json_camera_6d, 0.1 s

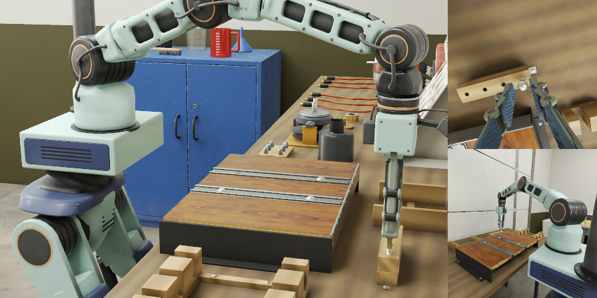R 271 116 1141, 1 96 26, -29 26 -92, 27. Base. Camera 521, 0 -96 -26
{"arm": {"position": [0.271, 0.116, 1.141], "rotation": [0.957, 0.069, -0.280, -0.288, 0.255, -0.923], "gripper": 0.027}, "base": [0.000, 0.000, 0.000]}

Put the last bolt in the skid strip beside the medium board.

{"arm": {"position": [0.271, 0.124, 1.143], "rotation": [0.957, 0.069, -0.281, -0.289, 0.255, -0.923], "gripper": 0.027}, "base": [0.000, 0.000, 0.000]}
